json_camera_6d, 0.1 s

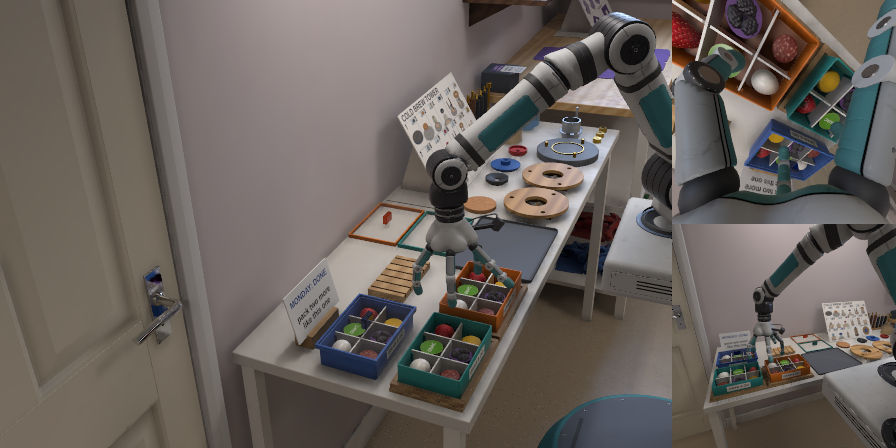R 249 123 1597, 13 91 39, -74 35 -58, 136, tips 0 -76 147, 113 -37 129, 45 62 147, -45 62 147, -113 -37 129. Base. Camera 988, -6 -88 -47
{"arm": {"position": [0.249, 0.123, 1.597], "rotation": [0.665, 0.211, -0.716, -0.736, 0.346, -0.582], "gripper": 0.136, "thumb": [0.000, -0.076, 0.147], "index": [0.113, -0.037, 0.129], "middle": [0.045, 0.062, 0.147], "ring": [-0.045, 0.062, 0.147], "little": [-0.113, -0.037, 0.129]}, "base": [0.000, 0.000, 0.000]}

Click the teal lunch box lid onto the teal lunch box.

{"arm": {"position": [0.251, 0.095, 1.653], "rotation": [0.535, 0.281, -0.797, -0.836, 0.310, -0.453], "gripper": 0.121, "thumb": [0.000, -0.071, 0.147], "index": [0.113, -0.037, 0.129], "middle": [0.039, 0.053, 0.147], "ring": [-0.039, 0.053, 0.147], "little": [-0.113, -0.037, 0.129]}, "base": [0.000, 0.000, 0.000]}
